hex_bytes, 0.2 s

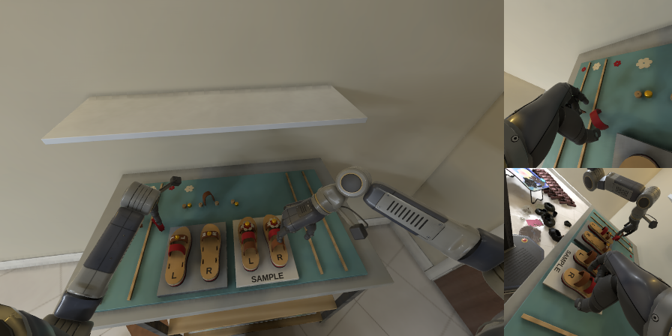R 120 531 277, 0 100 0, -99 0 -12, 43, tips 15 7 125, 15 87 125, 7 43 74, -10 40 66, -22 39 59. L -342 585 386, 0 100 0, 74 0 -68, 37, tips 15 -11 124, 15 -83 125, 6 -43 75, -9 -40 66, -21 -39 60. Base. Camera 670, 0 68 73, 100 0 0

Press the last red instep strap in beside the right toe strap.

8008008008008008008E28008008008008008008008008008008008008008008007F87FF80E8047F57E59CD800800800800800800800800800800800800800800800800800800
